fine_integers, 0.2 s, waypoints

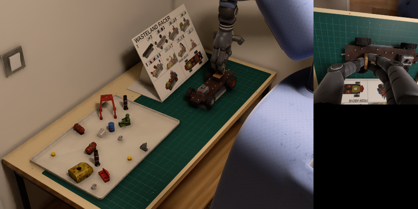R 847 -607 117, 0 5 -100, -29 96 4, 3, tips 0 -13 176, 15 13 177, -15 12 178. Base. Camera -299 648 1151, 63 -50 -59, -62 -78 -1
84687,-60742,11664,-4599,30998,724,254,0,-1260,17599,1517,1274,17727,-1517,1214,17756,0,0,0

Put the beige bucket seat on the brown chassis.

84775,-60757,11248,-4613,31061,661,0,0,98,17027,1517,201,17310,-1517,51,17288,0,0,3
